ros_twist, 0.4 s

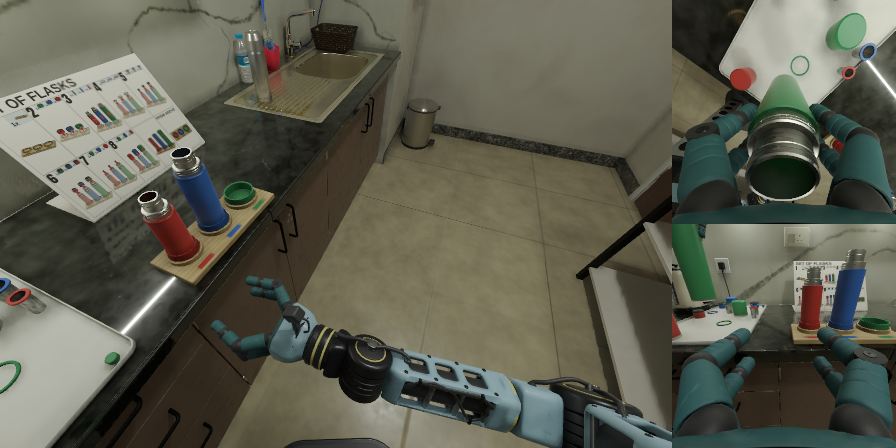R 340 153 937, 43 90 0, 90 -43 0, 69, tips 19 -42 131, 19 43 132, -19 42 131, -19 -43 132. L 230 502 1124, 0 0 -100, 96 26 0, 51, tips 19 33 131, 19 -34 131, -19 -34 131, -19 34 131. Base. Camera 130 0 1368, 68 -2 -74, -3 -100 0

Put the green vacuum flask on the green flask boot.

right_twist: {linear: {x: -0.004, y: -0.003, z: 0.002}, angular: {x: 0.01, y: 0.00, z: 0.00}}
right_gripper: {position: 0.069}
right_thumb: {thumb_x: 0.000, thumb_y: 0.000, thumb_z: 0.000}
right_index: {index_x: 0.000, index_y: 0.000, index_z: 0.000}
right_middle: {middle_x: 0.000, middle_y: 0.000, middle_z: 0.000}
right_ring: {ring_x: 0.000, ring_y: 0.000, ring_z: 0.000}
left_twist: {linear: {x: -0.006, y: -0.004, z: 0.001}, angular: {x: 0.01, y: -0.01, z: 0.00}}
left_gripper: {position: 0.037}
left_thumb: {thumb_x: 0.000, thumb_y: 0.000, thumb_z: 0.000}
left_index: {index_x: 0.000, index_y: 0.000, index_z: 0.000}
left_middle: {middle_x: 0.000, middle_y: 0.000, middle_z: 0.000}
left_ring: {ring_x: 0.000, ring_y: 0.000, ring_z: 0.000}
cmd_vel: {linear: {x: 0.088, y: 0.112}, angular: {z: -0.001}}
